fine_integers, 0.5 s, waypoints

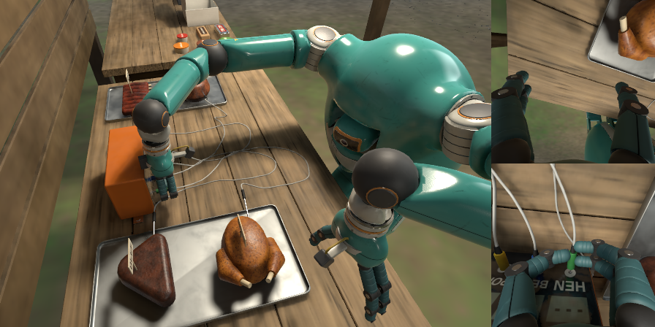R 632 -140 37, 5 -1 -100, 13 99 -1, 4, tips 0 -12 128, 12 9 130, -12 9 130. L 449 288 140, 0 0 -100, 0 -100 0, 126, tips 0 75 145, 12 -74 147, -12 -74 147. Base. Camera 716 423 641, -36 -63 -69, -86 51 -1
63224,-14007,3661,1941,30877,-124,381,0,-1200,12834,1151,925,13006,-1152,858,12997,44942,28758,13976,31411,-5,-5,12610,0,7514,14544,1151,-7405,14655,-1152,-7405,14655,0,0,0

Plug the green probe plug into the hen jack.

64878,-14523,3767,1949,30851,-128,0,0,137,11938,1151,-68,12336,-1152,-319,12303,44952,28759,13969,31409,-6,-8,12610,0,7514,14544,1152,-7405,14655,-1151,-7405,14655,-16,2,-1
